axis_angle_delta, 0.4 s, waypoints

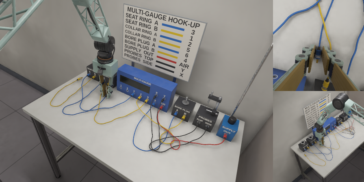R 879 190 24, 0 0 -100, -15 99 0, 22. Base. Camera 193 -384 754, 70 37 -62, 52 -85 8

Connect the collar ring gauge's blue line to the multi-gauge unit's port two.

position: 0.0 0.0 0.0; gripper: 0.0
base: 0.0 0.0 0.0
